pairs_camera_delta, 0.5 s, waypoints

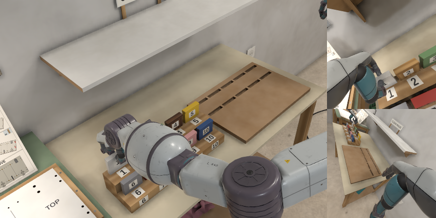R 787 -419 1573, 6 76 64, -99 -4 14, 119, tips 21 -14 152, 30 130 154, 6 130 155. L -172 173 1253, 6 76 64, 69 43 -57, 3, tips 24 -42 132, 27 -74 135, 9 -56 79. Base. Camera 1824, -7 -76 -64

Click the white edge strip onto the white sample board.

R: position x=+0 y=+0 z=+0 thumb thumb_x=+0 thumb_y=+0 thumb_z=+0 index index_x=+0 index_y=+0 index_z=+0 | L: position x=+1 y=+7 z=+5 rotation rx=-0.1 ry=+0.1 rz=+0.0 grip=-3 thumb thumb_x=+1 thumb_y=-12 thumb_z=-5 index index_x=+3 index_y=+12 index_z=-5 middle middle_x=+0 middle_y=+0 middle_z=+0
